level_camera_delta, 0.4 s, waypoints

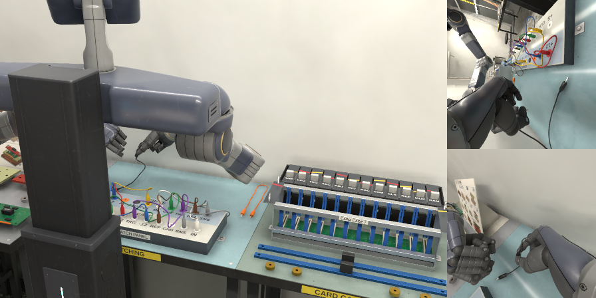R -278 659 1526, -75 63 -20, -14 16 98, 0, tips 14 37 124, 17 56 125, 6 45 63, -10 43 56, -22 42 51. L -337 660 1501, 52 80 31, -52 2 85, 6, tips 17 -32 107, 18 -62 108, 6 -43 74, -10 -40 66, -21 -39 59. Base. Camera 787, 0 39 92, 100 -1 0

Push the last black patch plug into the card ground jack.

R500500500500500500501t505528487i505472485m500500500r500500500l501499500 L488533490475465530501t500500500i501500500m500500501r500500499l500500500
